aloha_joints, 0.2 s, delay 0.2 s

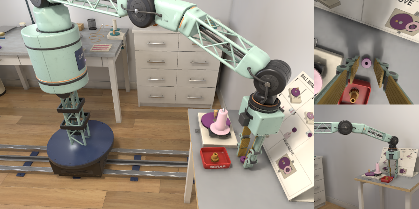R joints 34 86 26 0 68 -45, 948 -610 811, 0 1 -100, 19 -98 -1, 44. Torso joints 255. Camera 646 -1202 1457, -4 82 -58, 100 5 0
[0.587, 1.498, 0.458, 0.002, 1.191, -0.783, 0.25, 0.255]

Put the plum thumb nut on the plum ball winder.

[0.587, 1.498, 0.472, 0.002, 1.171, -0.781, 0.25, 0.255]
